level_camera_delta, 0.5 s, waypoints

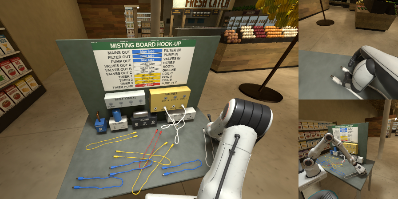R 533 802 585, -8 88 47, 99 11 -2, 11, tips 24 44 154, 25 89 156, 9 62 105, -14 57 94, -31 56 84. Base. Camera 1584, 0 59 81, 100 0 0

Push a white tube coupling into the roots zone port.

R502502500500502488499t500500500i500500500m500500500r500499499l500500500 B500500500
